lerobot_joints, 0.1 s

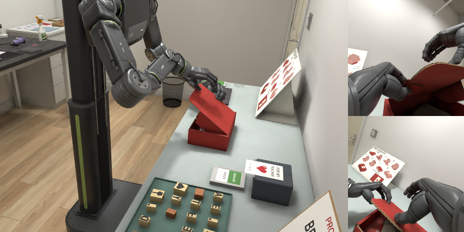R joints 41 35 -83 129 -12 -68 88, 420 20 997, 32 37 -87, 90 17 40, 47, tips 12 10 105, 18 69 105, 4 69 105, -10 70 102, -23 72 92. L joints -1 31 -30 93 -25 23 94, 459 72 927, 26 -88 -40, -81 3 -59, 1, tips 11 -33 103, 15 -44 104, 3 -49 105, -11 -52 102, -22 -44 91. Torso joints 835. Base. Camera 584 -1163 1430, -22 87 -44, 96 26 5
{"right_j1.pos": 41.2, "right_j2.pos": 35.3, "right_j3.pos": -82.6, "right_j4.pos": 128.7, "right_j5.pos": -11.9, "right_j6.pos": -68.2, "right_j7.pos": 88.3, "right_grip.pos": 58, "right_thumb_x.pos": 12.5, "right_thumb_y.pos": 9.8, "right_thumb_z.pos": 104.7, "right_index_x.pos": 17.5, "right_index_y.pos": 68.9, "right_index_z.pos": 105.3, "right_middle_x.pos": 3.8, "right_middle_y.pos": 69.5, "right_middle_z.pos": 105.1, "right_ring_x.pos": -10.5, "right_ring_y.pos": 69.6, "right_ring_z.pos": 102.5, "right_little_x.pos": -23.3, "right_little_y.pos": 71.6, "right_little_z.pos": 91.6, "left_j1.pos": -1.0, "left_j2.pos": 30.7, "left_j3.pos": -30.2, "left_j4.pos": 93.2, "left_j5.pos": -24.6, "left_j6.pos": 23.4, "left_j7.pos": 93.6, "left_grip.pos": 2, "left_thumb_x.pos": 10.5, "left_thumb_y.pos": -32.8, "left_thumb_z.pos": 103.3, "left_index_x.pos": 14.5, "left_index_y.pos": -44.4, "left_index_z.pos": 103.6, "left_middle_x.pos": 3.3, "left_middle_y.pos": -49.0, "left_middle_z.pos": 105.2, "left_ring_x.pos": -10.9, "left_ring_y.pos": -52.2, "left_ring_z.pos": 101.6, "left_little_x.pos": -22.3, "left_little_y.pos": -44.2, "left_little_z.pos": 90.7, "t1.pos": 834.9, "forward.pos": 0.0, "left.pos": 0.0, "turn_left.pos": 0.0}

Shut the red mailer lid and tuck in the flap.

{"right_j1.pos": 37.0, "right_j2.pos": 33.4, "right_j3.pos": -85.3, "right_j4.pos": 125.2, "right_j5.pos": -19.2, "right_j6.pos": -67.5, "right_j7.pos": 89.9, "right_grip.pos": 58, "right_thumb_x.pos": 12.4, "right_thumb_y.pos": 9.7, "right_thumb_z.pos": 104.7, "right_index_x.pos": 17.5, "right_index_y.pos": 68.4, "right_index_z.pos": 105.0, "right_middle_x.pos": 3.8, "right_middle_y.pos": 69.3, "right_middle_z.pos": 105.1, "right_ring_x.pos": -10.5, "right_ring_y.pos": 69.8, "right_ring_z.pos": 102.5, "right_little_x.pos": -23.4, "right_little_y.pos": 71.6, "right_little_z.pos": 91.6, "left_j1.pos": -0.9, "left_j2.pos": 30.8, "left_j3.pos": -30.5, "left_j4.pos": 93.0, "left_j5.pos": -24.5, "left_j6.pos": 23.0, "left_j7.pos": 94.0, "left_grip.pos": 1, "left_thumb_x.pos": 21.8, "left_thumb_y.pos": -68.4, "left_thumb_z.pos": 80.3, "left_index_x.pos": 17.0, "left_index_y.pos": -31.0, "left_index_z.pos": 97.5, "left_middle_x.pos": 4.3, "left_middle_y.pos": -31.9, "left_middle_z.pos": 95.2, "left_ring_x.pos": -10.1, "left_ring_y.pos": -45.4, "left_ring_z.pos": 99.1, "left_little_x.pos": -22.3, "left_little_y.pos": -44.3, "left_little_z.pos": 90.7, "t1.pos": 834.7, "forward.pos": -0.1, "left.pos": 0.1, "turn_left.pos": 0.0}
